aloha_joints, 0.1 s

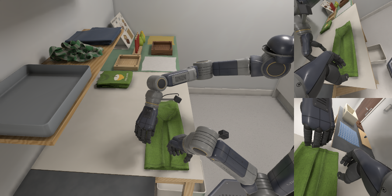R joints 16 75 -73 58 89 -65 -36, 597 3 884, -1 0 -100, 32 95 0, 28, tips 15 25 124, 21 69 125, 4 69 125, -12 69 122, -28 71 109. L joints -2 29 -1 102 34 -108 -44, 460 84 874, 0 0 -100, -43 90 0, 26, tips 15 -26 124, 21 -68 126, 4 -67 125, -13 -68 122, -28 -70 109. Torso joints 522. Base. Camera 545 588 1505, 9 -81 -57, -100 -9 -2
[-0.033, 0.510, -0.023, 1.775, 0.598, -1.876, -0.763, 0.27, 0.015, -0.026, 0.124, 0.021, -0.068, 0.126, 0.004, -0.067, 0.125, -0.013, -0.068, 0.122, -0.028, -0.070, 0.109, 0.286, 1.300, -1.279, 1.016, 1.556, -1.129, -0.636, 0.30, 0.015, 0.025, 0.124, 0.021, 0.069, 0.125, 0.004, 0.069, 0.125, -0.012, 0.069, 0.122, -0.028, 0.071, 0.109, 0.522, 0.000, 0.000, 0.000]

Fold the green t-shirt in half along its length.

[-0.017, 0.517, -0.028, 1.751, 0.651, -1.907, -0.851, 0.27, 0.015, -0.026, 0.124, 0.021, -0.067, 0.126, 0.004, -0.067, 0.125, -0.012, -0.068, 0.122, -0.028, -0.070, 0.109, 0.176, 1.312, -1.246, 0.894, 1.597, -1.166, -0.775, 0.29, 0.015, 0.027, 0.124, 0.021, 0.068, 0.125, 0.004, 0.068, 0.125, -0.013, 0.068, 0.122, -0.027, 0.070, 0.109, 0.522, 0.000, 0.000, 0.000]
